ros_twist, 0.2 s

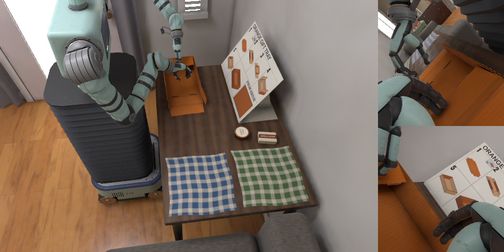R 385 67 83, 18 4 -98, 95 26 19, 29, tips 12 18 104, 18 60 105, 3 60 105. L 374 233 63, 1 -14 -99, -3 99 -14, 41, tips 13 -12 105, 18 -66 105, 3 -65 105. Base. Camera 290 -987 1063, 7 60 -79, 99 -13 -1

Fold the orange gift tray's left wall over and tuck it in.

right_twist: {linear: {x: -0.154, y: -0.026, z: 0.001}, angular: {x: -0.05, y: 0.16, z: -0.08}}
right_gripper: {position: 0.029}
right_thumb: {thumb_x: 0.000, thumb_y: 0.000, thumb_z: 0.000}
right_index: {index_x: 0.000, index_y: 0.000, index_z: 0.000}
right_middle: {middle_x: 0.000, middle_y: 0.000, middle_z: 0.000}
left_twist: {linear: {x: 0.000, y: 0.000, z: 0.000}, angular: {x: 0.00, y: 0.00, z: 0.00}}
left_gripper: {position: 0.039}
left_thumb: {thumb_x: 0.000, thumb_y: 0.000, thumb_z: 0.000}
left_index: {index_x: 0.000, index_y: 0.000, index_z: 0.000}
left_middle: {middle_x: 0.000, middle_y: 0.000, middle_z: 0.000}
cmd_vel: {linear: {x: 0.000, y: 0.000}, angular: {z: 0.00}}
